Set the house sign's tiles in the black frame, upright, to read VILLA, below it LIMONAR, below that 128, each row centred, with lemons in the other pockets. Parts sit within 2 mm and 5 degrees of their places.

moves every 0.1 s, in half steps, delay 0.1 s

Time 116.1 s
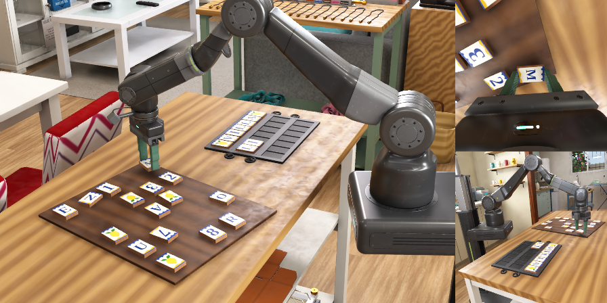C526 R437705653500600500444500583054e504593617

R555470533500486500500
R570478543500486500500
R582486550500486500500
R587492553500486500500
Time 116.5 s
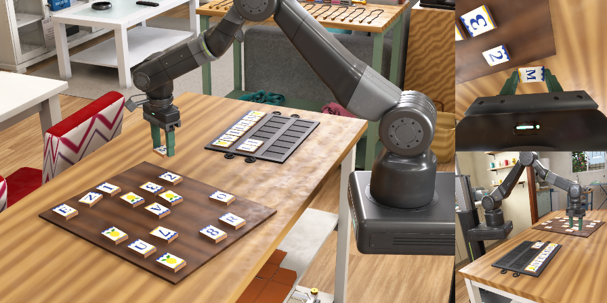C526 R448698660500600500436500577054e512584620

R587496553500486498500
R585496552500486498500
R587498553500486500500
R587498553502486500500
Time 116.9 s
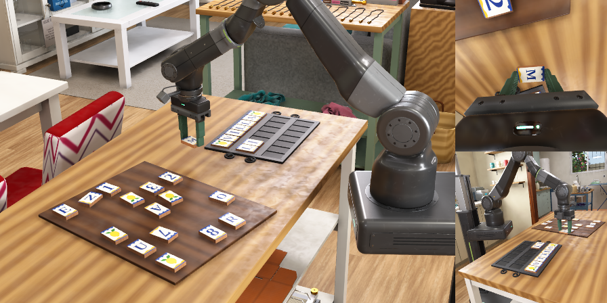C526 R467698672500600500428500570054e521578627

R587498553502486500500
R587498553500488498500
R587498553500488498500
R584500550500486500500
